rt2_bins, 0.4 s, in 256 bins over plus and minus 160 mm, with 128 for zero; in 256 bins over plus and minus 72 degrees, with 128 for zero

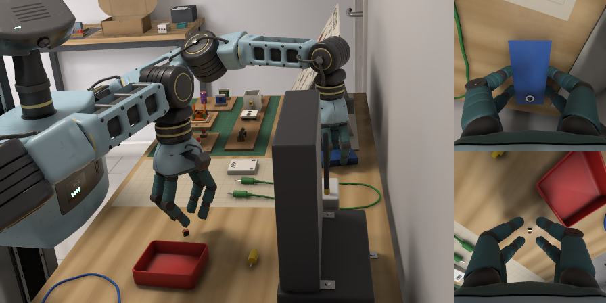R 386 -138 55, 5 -4 -100, -66 -75 0, 18, tips 19 -17 131, 19 17 131, -19 17 131, -19 -17 131. L 610 197 18, 0 0 -100, -28 96 0, 45, tips 19 30 129, 19 -31 130, -19 -31 130, -19 30 131. Base. Camera 679 -940 517, -24 89 -39, 97 22 -9

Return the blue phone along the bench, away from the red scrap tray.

0 128 129 113 124 124 128 215 128 128 128 128 128 128 128 128 128 128 128 128 128 128 128 128 128 128 139 128 161 142 128 82 155 128 82 155 126 173 155 128 128 128
